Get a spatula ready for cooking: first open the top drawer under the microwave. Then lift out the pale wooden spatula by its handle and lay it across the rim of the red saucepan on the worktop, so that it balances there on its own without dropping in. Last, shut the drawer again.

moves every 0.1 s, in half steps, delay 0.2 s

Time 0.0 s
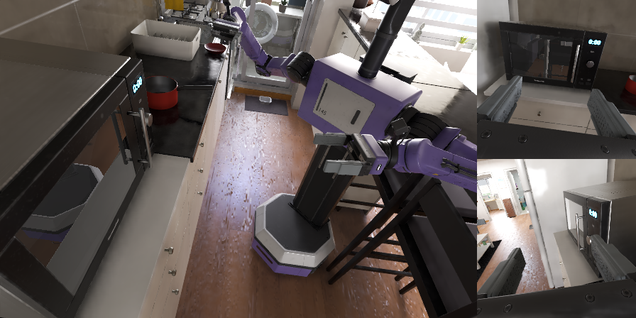C544 R491581469476507403403497524094e550636561 L557595357400507502502509600094e694603344

hold
L488512498495500497500
L467528497491498493493
L440554491482494489500
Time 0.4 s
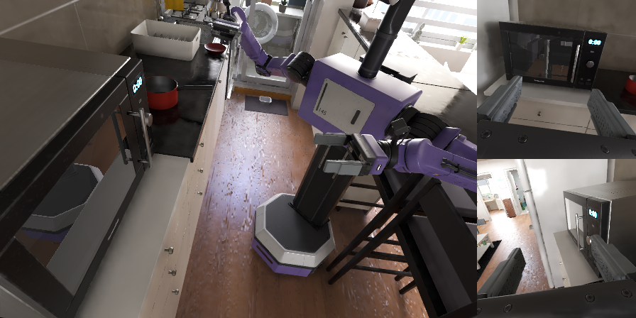C544 R491581469476507403403497524094e550636561 L557595357400507502502509600094e694603344

L419572488477492483496
L405584488473492480500
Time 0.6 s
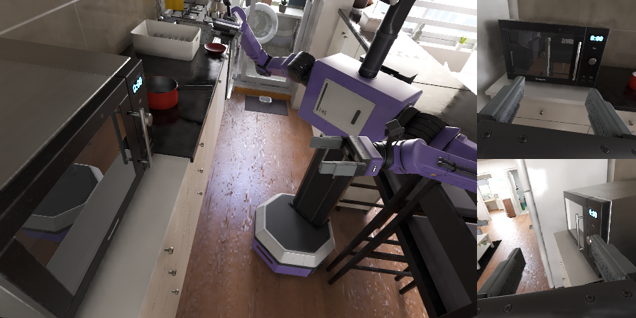C544 R491581469476507403403497524094e550636561 L554598357400509501502512599087e692600343

L401588489471492480496
L401588489469490481500
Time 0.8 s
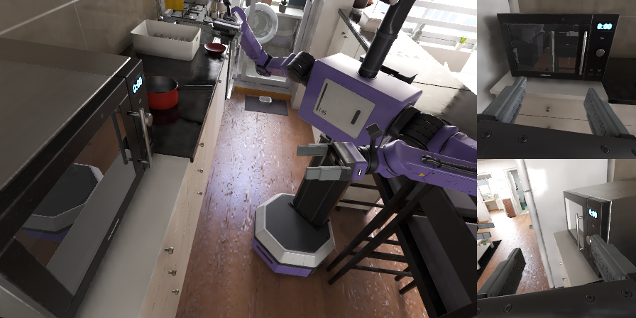C544 R491581469476507403403497524094e550636561 L546605355401515497500520598083e685595340

L403588487469490481495
L401588485470490478500
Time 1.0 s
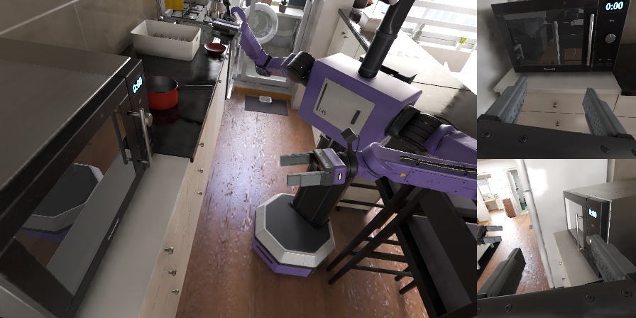C544 R490582469476507403403497524094e550636561 L537613355402520494500529596079e674590337

L401590485470490478496
L401590485468490479500
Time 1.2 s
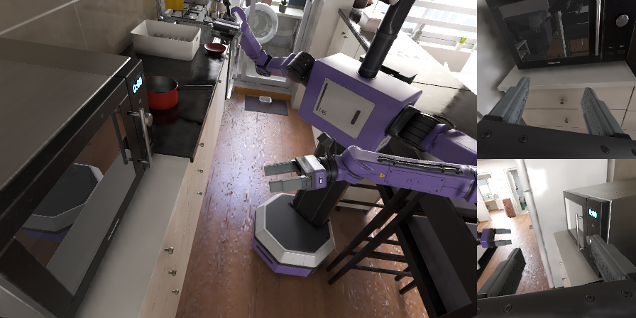C544 R491582469476507403403497524094e550636561 L529620353404525488499538592074e662588335

L403590487468490479496
L403588485468490479500
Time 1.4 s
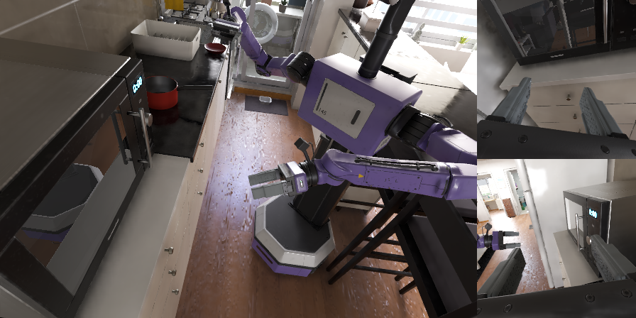C544 R491582469476507403403497524094e550636561 L519628352406530483499546589070e650586336

L405588484471490480496
L405586484471490480500
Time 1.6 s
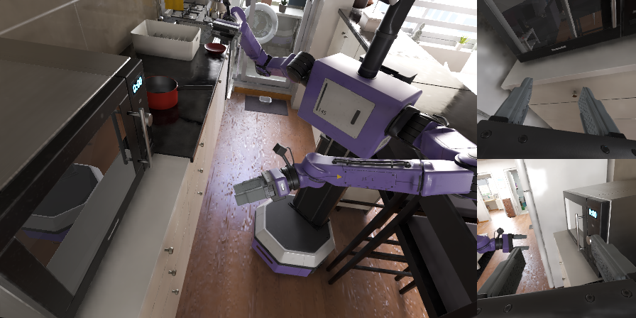C544 R490582469476507403403497524094e550636561 L510636351409534478500555584066e637585338

L408584484471490480500
L419570486473492482500
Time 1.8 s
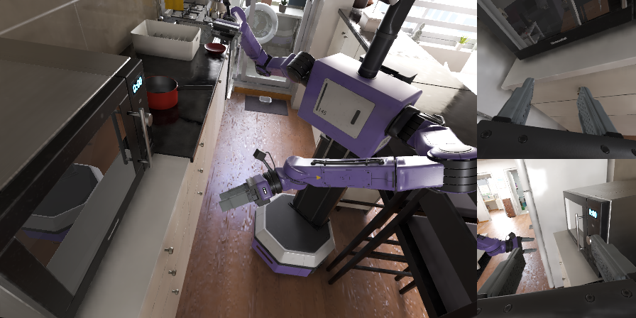C544 R491582469476507403403497524094e550636561 L502644350411537472501562578062e625586343

L438556489479494485500
L463534494486496490500
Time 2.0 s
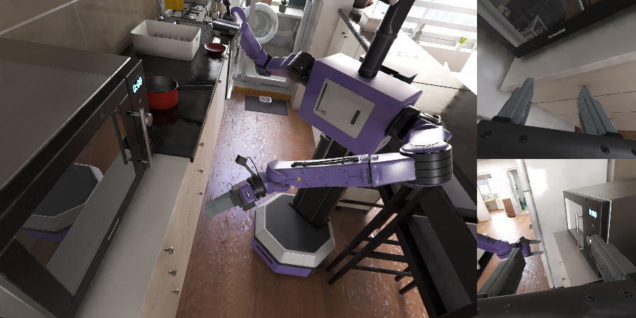C544 R490582469476507403403497524094e550636561 L493652349415540466503569572062e614589348

L485516496493498495497
L497502496498498498497
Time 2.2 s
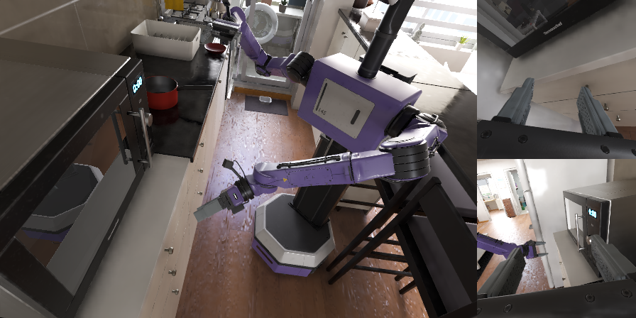C544 R490582469476507403403497524094e550636561 L487657348417541462505573568062e606592354

hold
L500500498500500500500
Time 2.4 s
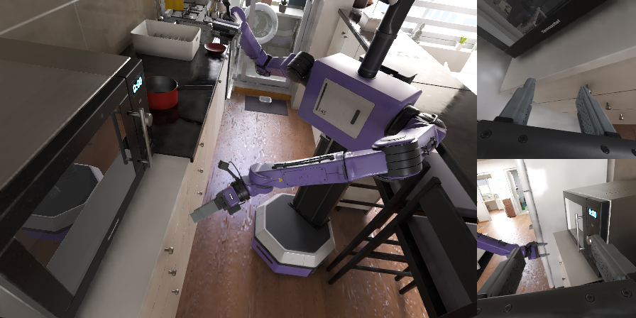C544 R490582469476507403403497524094e550636561 L486658348418541461506574567059e604593356

hold
hold
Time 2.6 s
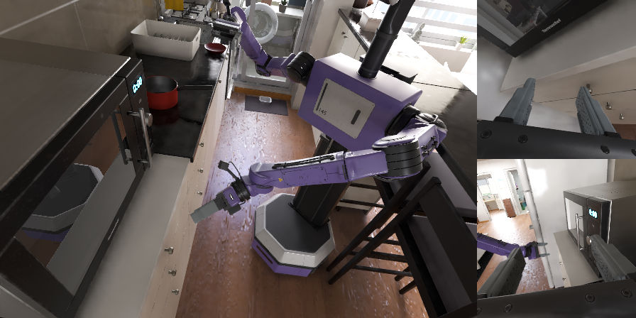C544 R491581469476507403403497524094e550636561 L486658348418541461505574567059e603593357

hold
hold
R502504500 L502504500
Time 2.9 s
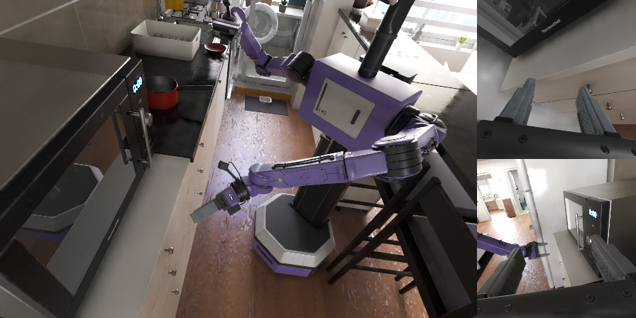C544 R491582469476507403403497524094e550636561 L486658348418541461506574567059e603593356

R500514500e500514500 L500514500e500514498
R500528500e500528500 L500528500e500530500
R500544500e500544500 L500544500e500546500
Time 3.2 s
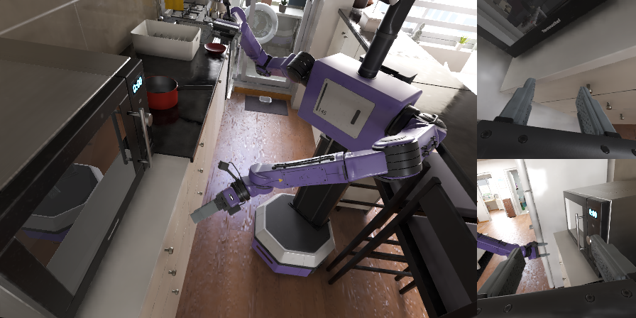C544 R491582469476507403403497524094e550636561 L486658348418541461506574567059e603593356

R500556500e504554499 L500556500e500554500
R500558500e504556499 L500558500e498556500
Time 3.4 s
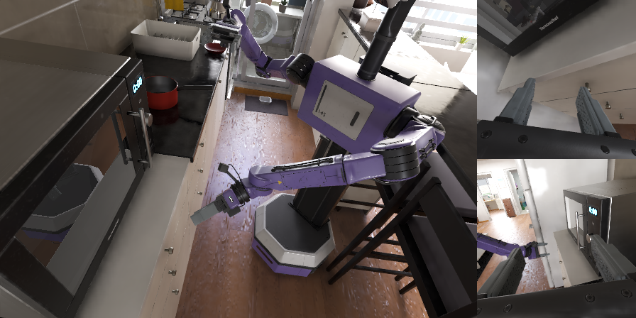C544 R491585469476507403403497524094e550638561 L486661348418541461506574567059e603596356

R500556500e504554499 L500558500e498556500
R500550500e500548500 L500550500e500550500
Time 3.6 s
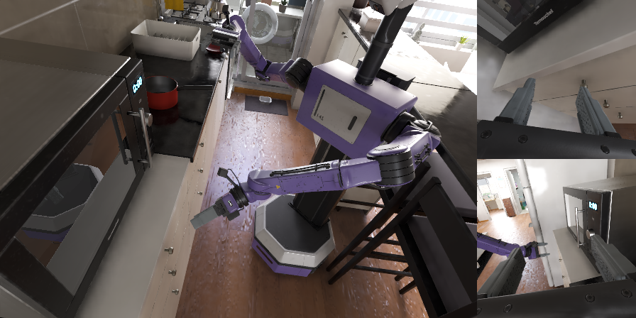C544 R491590469476507403403497524094e551643561 L486666348418541461506574567059e603600356

R500550500e502550500 L502550500e500550500
R500546500e500546500 L500544500e500546500
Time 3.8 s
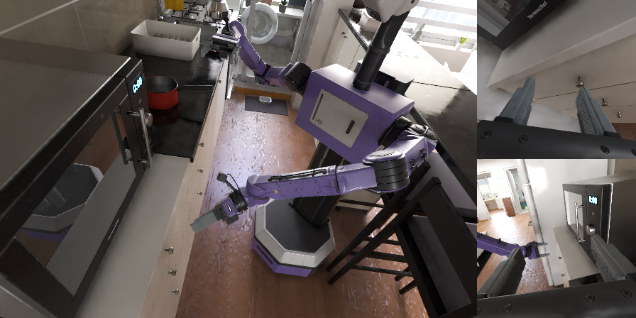C544 R491595469476507403403497524094e551648561 L486672348418541461506574567059e603605356

R500544500e498546500 L500544500e500546500
R502546500e498546500 L500546500e500548500
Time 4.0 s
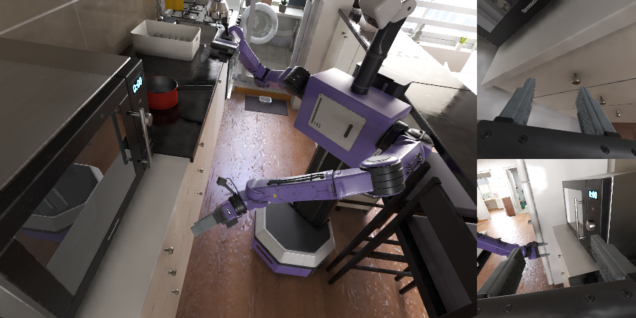C544 R490600469476507403403497524094e551652561 L486676348418541461506574567059e603610356

R502548500e498550500 L500548500e500550500
R500550500e500552500 L502550500e500550500
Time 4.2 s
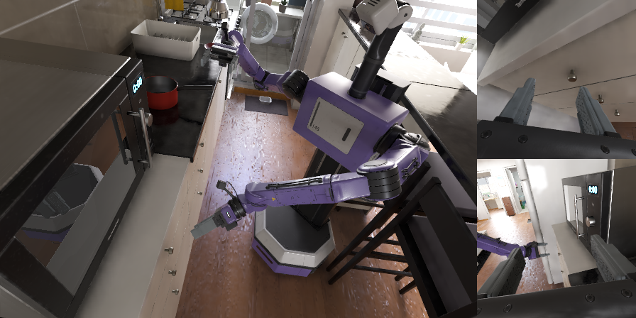C544 R490604469476507403403497524094e551656561 L486680348418541461506574567059e603614356

R500550500e500550500 L500550500e500550500
R500546500e498548500 L500546500e500548500
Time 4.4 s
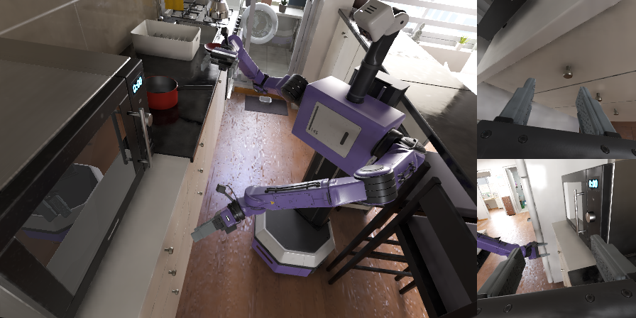C544 R491608469476507403403497524094e551661561 L486684348418541461506574567059e603618356

R500538500e494542501 L500538500e502542500
R500522500e492528499 L500522500
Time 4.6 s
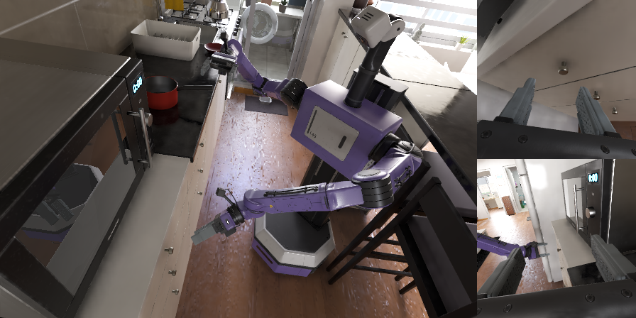C544 R491613469476507403403497524094e551665561 L486689348418541461506574567059e603623356

Re496512501
hold
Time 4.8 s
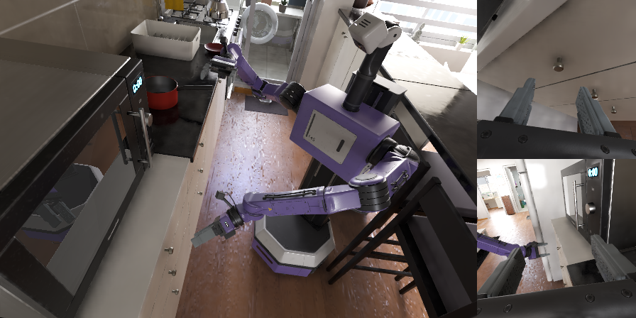C544 R490616469476507403403497524094e551669561 L486692348418541461506574567059e603627356

hold
hold
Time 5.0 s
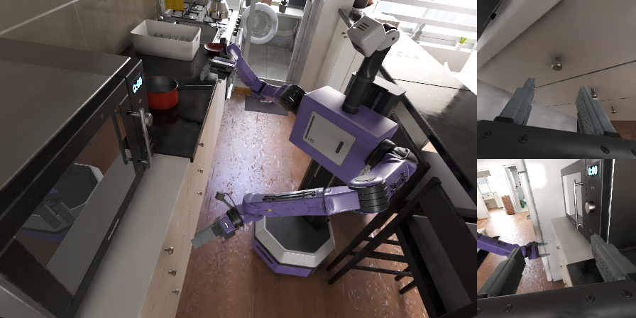C544 R490616469476507403403497524094e550671561 L486693348418541461506574567059e604628356

hold
L482512489500500500497
